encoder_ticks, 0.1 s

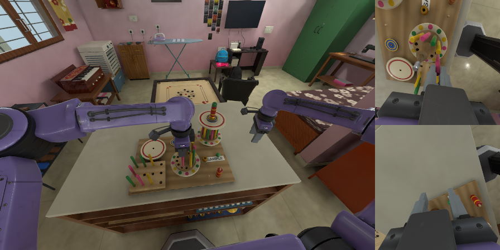R joints 148 60 23 101 -41 -88 157, 487 -399 183, 0 0 -100, -94 34 0, 48. L joints 116 15 78 100 -35 -99 20, 412 -30 233, 0 1 -100, -100 2 0, 11. Torso joints 781. Base. Camera 131 -13 661, 71 -10 -70, -14 -99 0
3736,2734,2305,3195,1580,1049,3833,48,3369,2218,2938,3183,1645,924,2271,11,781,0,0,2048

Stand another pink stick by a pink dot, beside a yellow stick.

3735,2733,2305,3196,1580,1050,3834,48,3357,2190,2934,3168,1626,947,2273,0,782,0,0,2048
